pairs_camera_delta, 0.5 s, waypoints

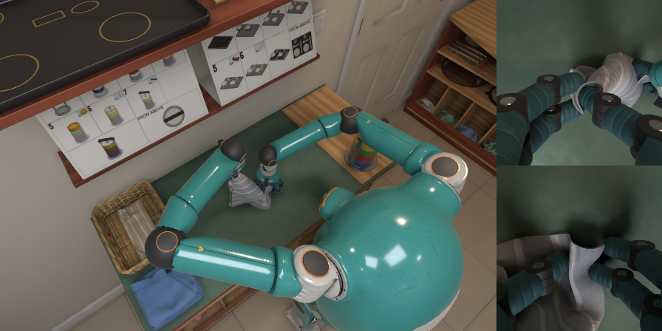R 77 97 1297, 3 56 83, 98 15 -13, 20, tips 0 -17 146, 12 26 146, -12 15 147. L -63 30 1080, -9 29 95, 92 -34 19, 0, tips 0 8 146, 12 -5 148, -12 -3 146. Base. Camera 1148, -3 -56 -83

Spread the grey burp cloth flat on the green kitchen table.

R: position x=+1 y=+1 z=+2 grip=-20 thumb thumb_x=+0 thumb_y=+9 thumb_z=+0 index index_x=+0 index_y=+0 index_z=+0 middle middle_x=+0 middle_y=-8 middle_z=+0 | L: position x=+0 y=+0 z=+0 thumb thumb_x=+0 thumb_y=-32 thumb_z=-21 index index_x=+0 index_y=+25 index_z=-15 middle middle_x=+0 middle_y=+22 middle_z=-14 | base forward=+0 left=+0 turn_left=+0.0
